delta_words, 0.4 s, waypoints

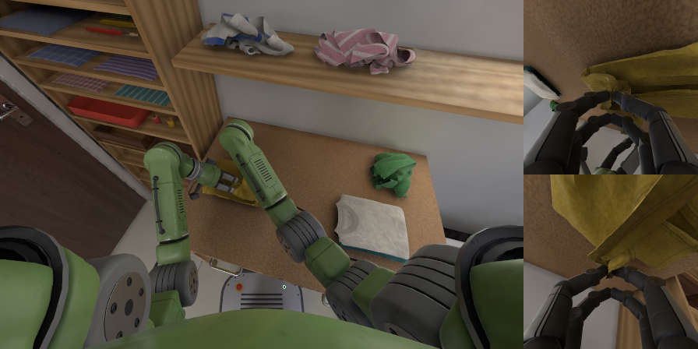R -75 596 495, -3 85 52, -93 16 -32, 1, tips 19 -9 145, 18 8 144, -18 5 143, -18 -5 143. L -106 595 344, 59 79 17, -68 37 63, 0, tips 18 8 145, 18 -8 145, -18 -5 143, -18 5 143. Base. Head 0 57. Camera 1500, 0 84 54, 100 0 0

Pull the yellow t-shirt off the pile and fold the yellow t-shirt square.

R left 79 down 16 away 21 tipaway 1 ccw 2 tipright 2 close 1t500522488i500470481m500473483r500527483 L left 80 down 16 away 23 tipnear 3 ccw 1 tipright 3t500479488i500530481m500527483r500473483 B500500500
